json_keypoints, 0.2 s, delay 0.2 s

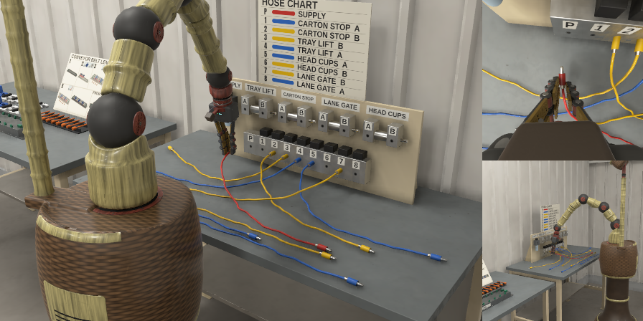R 710 34 104, 18 -2 -98, -14 -99 0, 13. Base. Camera -930 -726 805, 85 37 -38, 39 -92 -2
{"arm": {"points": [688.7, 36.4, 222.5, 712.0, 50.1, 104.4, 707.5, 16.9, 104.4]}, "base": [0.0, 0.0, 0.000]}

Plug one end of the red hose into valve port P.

{"arm": {"points": [747.3, 21.2, 208.4, 770.8, 25.1, 90.4, 765.8, 5.8, 90.5]}, "base": [-0.1, 0.0, 0.000]}
